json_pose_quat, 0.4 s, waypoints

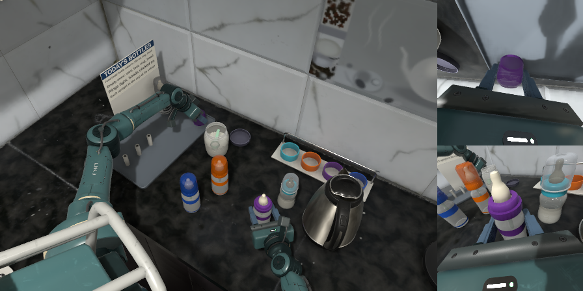R 501 217 69, 25 93 -26, 97 -26 0, 53. L 514 692 29, 50 11 -86, -23 97 -1, 49. Base. Camera 167 -205 998, 27 58 -77, 89 -45 -2
{"right": {"position": [0.501, 0.217, 0.069], "rotation": [0.370, -0.630, -0.485, -0.481], "gripper": 0.053}, "left": {"position": [0.514, 0.692, 0.029], "rotation": [0.262, -0.114, 0.958, 0.027], "gripper": 0.049}, "base": [0.000, 0.000, 0.000]}

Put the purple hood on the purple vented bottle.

{"right": {"rotation": [0.370, -0.630, -0.485, -0.480], "gripper": 0.046}, "left": {"position": [0.514, 0.688, 0.077], "rotation": [0.262, -0.086, 0.961, 0.020], "gripper": 0.046}}
